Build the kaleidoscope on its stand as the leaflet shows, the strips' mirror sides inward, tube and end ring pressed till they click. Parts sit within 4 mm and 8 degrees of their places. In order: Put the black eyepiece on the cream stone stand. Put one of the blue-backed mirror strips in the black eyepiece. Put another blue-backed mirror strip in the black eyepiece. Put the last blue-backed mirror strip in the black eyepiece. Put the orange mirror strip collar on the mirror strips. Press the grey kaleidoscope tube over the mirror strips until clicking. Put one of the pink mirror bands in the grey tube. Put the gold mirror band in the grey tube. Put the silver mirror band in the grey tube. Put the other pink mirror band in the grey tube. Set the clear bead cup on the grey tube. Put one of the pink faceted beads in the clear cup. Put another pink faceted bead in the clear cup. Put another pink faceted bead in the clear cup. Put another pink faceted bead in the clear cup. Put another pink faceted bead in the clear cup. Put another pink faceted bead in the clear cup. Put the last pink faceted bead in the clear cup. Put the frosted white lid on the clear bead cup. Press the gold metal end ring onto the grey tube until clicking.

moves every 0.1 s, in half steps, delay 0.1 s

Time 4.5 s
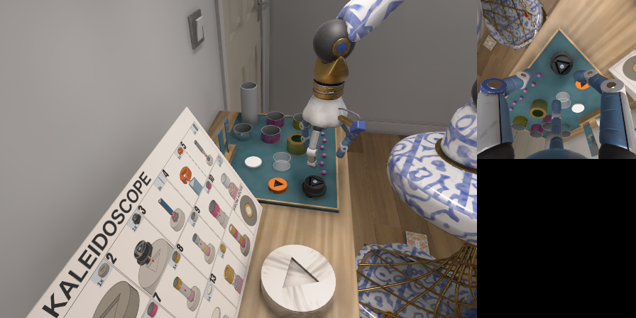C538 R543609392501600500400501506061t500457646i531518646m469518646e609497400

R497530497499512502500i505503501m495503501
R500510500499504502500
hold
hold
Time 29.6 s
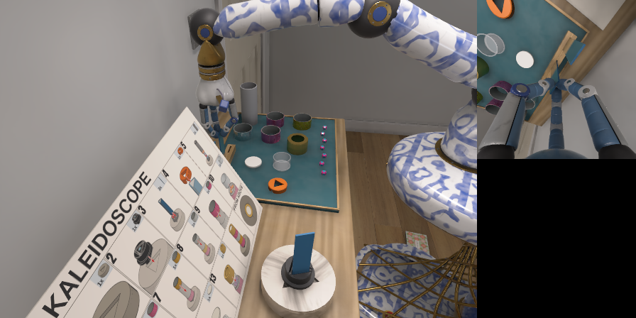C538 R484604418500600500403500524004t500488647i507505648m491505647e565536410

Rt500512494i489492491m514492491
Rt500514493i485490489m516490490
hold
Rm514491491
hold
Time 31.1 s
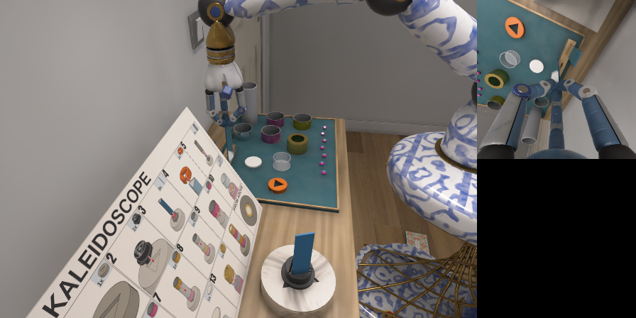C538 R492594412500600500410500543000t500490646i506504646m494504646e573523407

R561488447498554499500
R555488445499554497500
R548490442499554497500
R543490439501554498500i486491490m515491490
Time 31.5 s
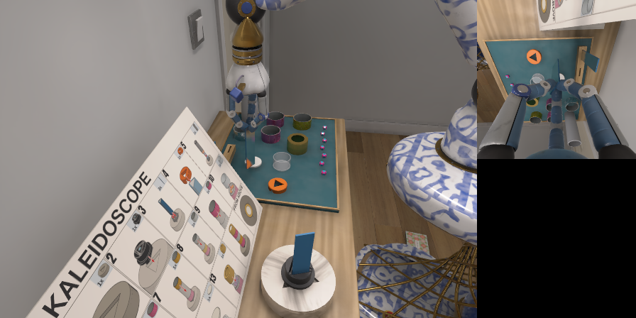C538 R504591401499600500433500574000t500490646i506504646m494504646e585511400

R537490437500554500500
R531490435498554499500
R528490433498554499500
R526490433499554497500
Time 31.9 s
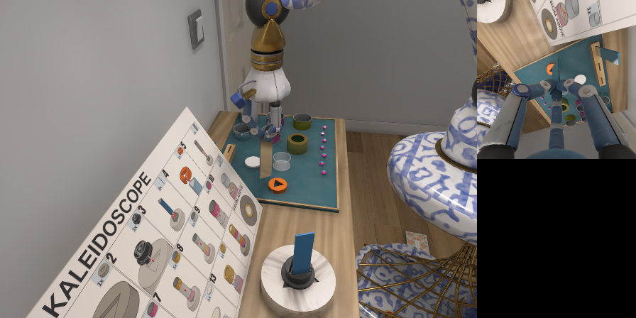C538 R512589387499600500467500594000t500490646i506504646m494504646e592506394

R524490432498554499500
R520490431498554499500
R519490428498554499500
R517492427498554499500
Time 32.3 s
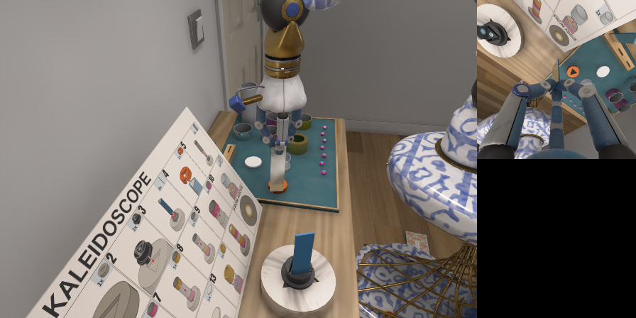C538 R517587373499600500506501600000t500490646i506504646m494504646e595504388

R516492425498554499500
R514490422498554499500
R515492421498554499500
R516494419499554497500
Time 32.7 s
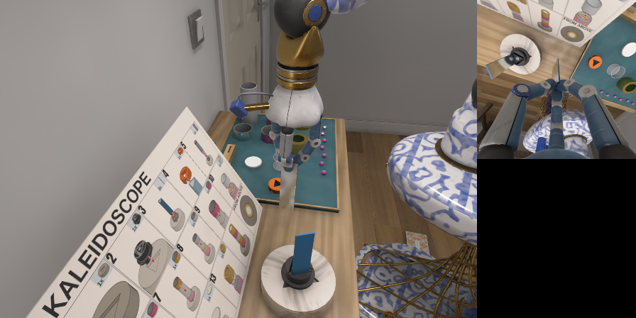C538 R520585357499600499544501590000t500490646i506504646m494504646e597505381

R514498416500554500500
R514502416500550500500
R514512429498534499500
R509518450498516499500
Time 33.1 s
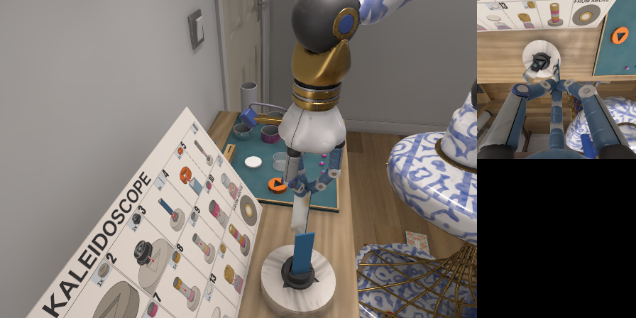C538 R524585340499600500574501567000t500490646i506504646m494504646e597507373

R505514474
hold
hold
hold
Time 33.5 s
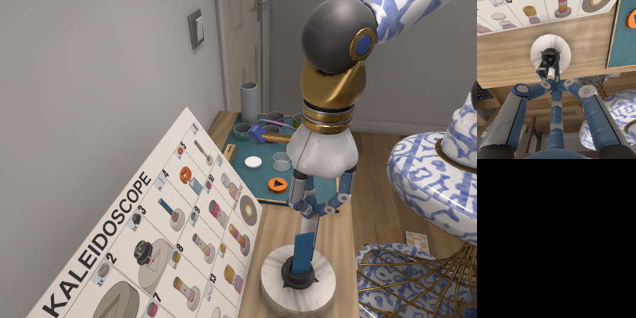C538 R525588333499600499579501562000t500490646i506504646m494504646e597509370

hold
hold
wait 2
R496504494502502501500
R494512487
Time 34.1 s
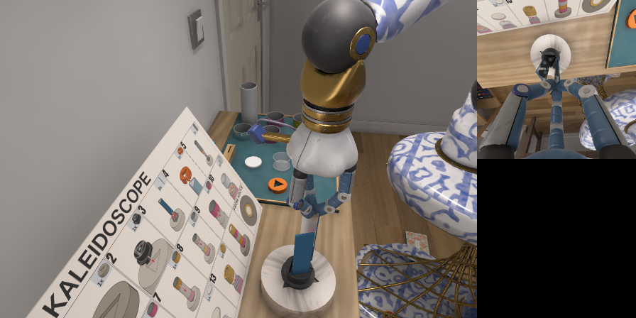C538 R525588333499600499579501561000t500490646i506504646m494504646e597509370

R495516490500502500500
R499518496
R500518500
R500516500
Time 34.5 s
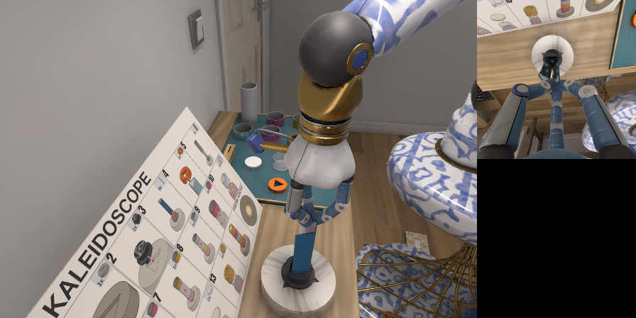C538 R524591331499600499580501560000t500490646i506504646m494504646e595510368

R500510500
hold
hold
hold
R499506502
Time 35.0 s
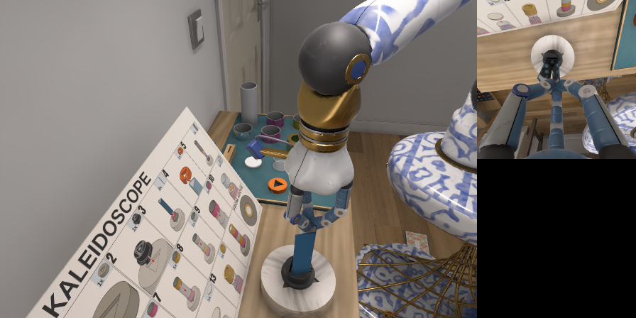C538 R524593331499600499580501560000t500490646i506504646m494504646e595511368

R499512502
R500514500
R500510500
R502506501
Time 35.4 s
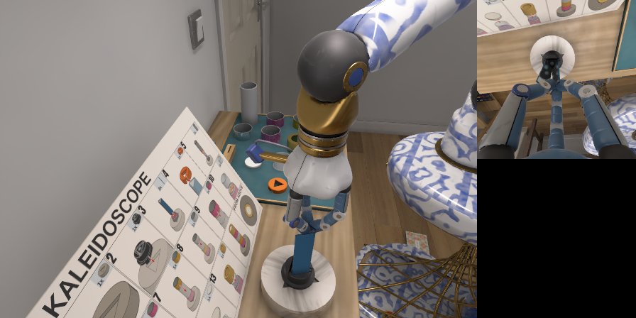C538 R524595331499600499580501560000t500490646i506504646m494504646e594511368

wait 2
Rm514490490
Rt500509495i489493492m510492493
R500502500t500503499i496498498m504497498
Rt500499500i501500500m500501500
R500500500t500499500i501501500m499501500
Rt500498500i501501500m498501500
Rt500498500i502501500m498501500
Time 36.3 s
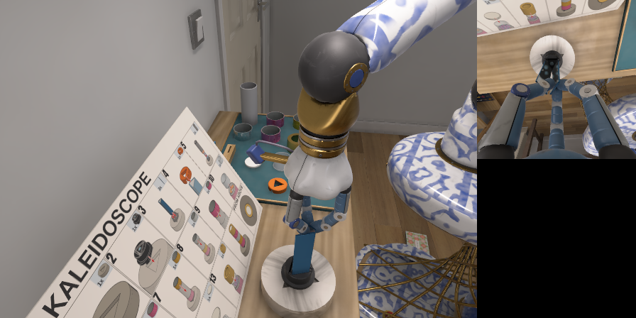C538 R524595331499600499580501560004t500488647i507505646m493505646e595511368

R500498500t500497500i503501500m497501500
R500486500
R500472500t500499500i503501500m496501500
R500464500i503501500
R500468500
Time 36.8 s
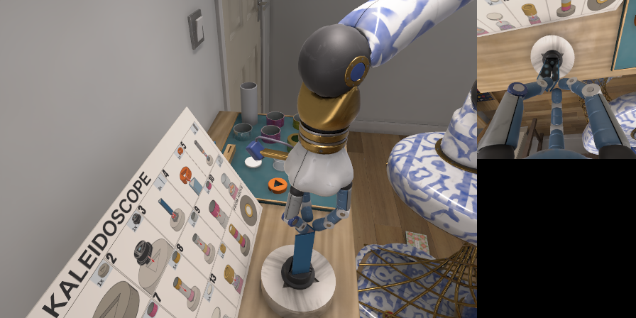C538 R524593331499600499580501560010t500485647i510506646m490506646e595511368

R500480500
hold
hold
hold
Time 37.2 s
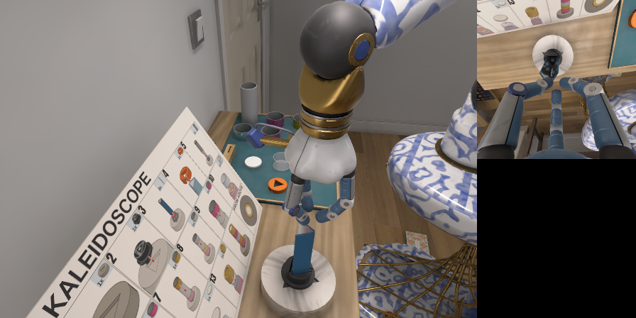C538 R524588331499600499580501560013t500485647i513507646m488507646e596510368

R499490521500492500500t500497500i503502500m497502500
R496480543502482501500
R493480568502468501500
R491488581500456500500
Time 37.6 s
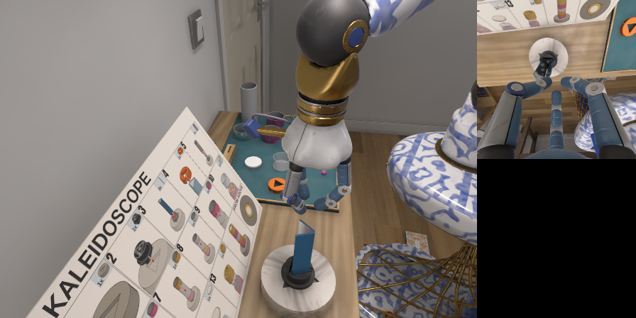C538 R523586337499600500574501567018t500482647i515509646m485508646e596509371

R490492590500448500500
R490494590502448501500
R491496588502448501500
R491498586502448501500
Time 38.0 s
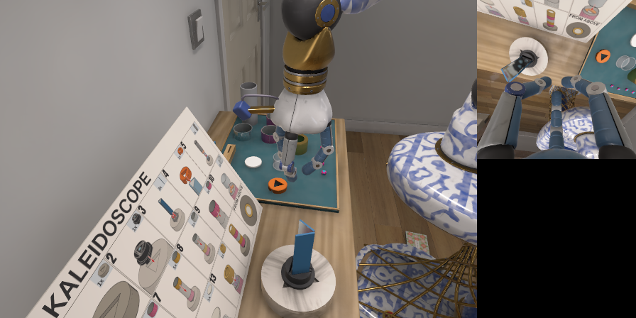C538 R521584355499600500545501589020t500482647i515509646m485509646e598505380

R492498584503448499500
R491498581503448499500
R489500579500448500500
R488500578500448500500
